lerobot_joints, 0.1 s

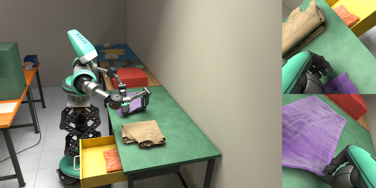R joints 71 44 -72 81 103 -65 -56, 533 -134 873, -1 1 -100, 11 99 0, 0, tips 15 38 125, 21 50 126, 8 51 126, -12 47 121, -27 49 110. L joints 75 13 -90 100 70 -59 0, 345 -144 849, -1 14 -99, -5 99 14, 44, tips 14 -17 124, 22 -76 126, 3 -76 126, -13 -75 121, -28 -78 109. Torso joints 260. Base. Camera 72 -1836 1841, 23 87 -43, 97 -25 1
{"right_j1.pos": 71.2, "right_j2.pos": 44.0, "right_j3.pos": -71.9, "right_j4.pos": 81.2, "right_j5.pos": 103.2, "right_j6.pos": -64.8, "right_j7.pos": -56.2, "right_grip.pos": 0, "right_thumb_x.pos": 15.1, "right_thumb_y.pos": 38.3, "right_thumb_z.pos": 125.4, "right_index_x.pos": 20.8, "right_index_y.pos": 50.0, "right_index_z.pos": 125.5, "right_middle_x.pos": 8.4, "right_middle_y.pos": 51.3, "right_middle_z.pos": 126.5, "right_ring_x.pos": -12.1, "right_ring_y.pos": 47.4, "right_ring_z.pos": 121.3, "right_little_x.pos": -27.1, "right_little_y.pos": 49.3, "right_little_z.pos": 109.6, "left_j1.pos": 75.4, "left_j2.pos": 13.2, "left_j3.pos": -90.4, "left_j4.pos": 99.9, "left_j5.pos": 69.5, "left_j6.pos": -59.3, "left_j7.pos": -0.3, "left_grip.pos": 46, "left_thumb_x.pos": 14.2, "left_thumb_y.pos": -16.8, "left_thumb_z.pos": 124.0, "left_index_x.pos": 21.5, "left_index_y.pos": -75.8, "left_index_z.pos": 126.1, "left_middle_x.pos": 3.2, "left_middle_y.pos": -75.8, "left_middle_z.pos": 125.9, "left_ring_x.pos": -12.9, "left_ring_y.pos": -75.3, "left_ring_z.pos": 121.2, "left_little_x.pos": -27.6, "left_little_y.pos": -77.6, "left_little_z.pos": 109.3, "t1.pos": 260.1, "forward.pos": 0.0, "left.pos": 0.0, "turn_left.pos": 0.0}

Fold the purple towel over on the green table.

{"right_j1.pos": 71.8, "right_j2.pos": 44.3, "right_j3.pos": -71.6, "right_j4.pos": 82.2, "right_j5.pos": 103.1, "right_j6.pos": -65.4, "right_j7.pos": -55.0, "right_grip.pos": 0, "right_thumb_x.pos": 19.9, "right_thumb_y.pos": 78.3, "right_thumb_z.pos": 104.0, "right_index_x.pos": 18.9, "right_index_y.pos": 28.2, "right_index_z.pos": 115.2, "right_middle_x.pos": 5.0, "right_middle_y.pos": 38.5, "right_middle_z.pos": 120.1, "right_ring_x.pos": -12.1, "right_ring_y.pos": 47.3, "right_ring_z.pos": 121.3, "right_little_x.pos": -27.4, "right_little_y.pos": 49.7, "right_little_z.pos": 109.5, "left_j1.pos": 77.1, "left_j2.pos": 8.9, "left_j3.pos": -91.0, "left_j4.pos": 96.0, "left_j5.pos": 70.8, "left_j6.pos": -63.7, "left_j7.pos": 0.3, "left_grip.pos": 45, "left_thumb_x.pos": 14.6, "left_thumb_y.pos": -17.8, "left_thumb_z.pos": 123.9, "left_index_x.pos": 21.7, "left_index_y.pos": -76.1, "left_index_z.pos": 125.7, "left_middle_x.pos": 4.2, "left_middle_y.pos": -75.8, "left_middle_z.pos": 125.9, "left_ring_x.pos": -12.9, "left_ring_y.pos": -75.3, "left_ring_z.pos": 121.4, "left_little_x.pos": -27.5, "left_little_y.pos": -77.9, "left_little_z.pos": 109.2, "t1.pos": 260.0, "forward.pos": 0.2, "left.pos": 0.0, "turn_left.pos": 0.0}
